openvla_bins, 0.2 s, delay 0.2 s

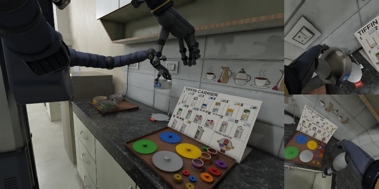R 91 -101 432, -4 97 23, 90 -7 44, 96, tips 15 -12 123, 21 106 124, 4 106 125, -13 107 122, -28 104 102. L 151 -89 1031, 0 97 26, -80 16 -58, 96, tips 17 22 117, 22 -117 117, 4 -116 120, -12 -113 118, -28 -108 100. Base. Camera 426, 4 -97 -23

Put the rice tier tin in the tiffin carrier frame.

128 128 128 128 128 128 255 128 128 128 128 128 128 128 128 128 128 128 128 128 128 128 128 127 128 128 128 128 255 128 128 128 128 128 128 128 128 128 128 128 128 128 128 128 128 128 128
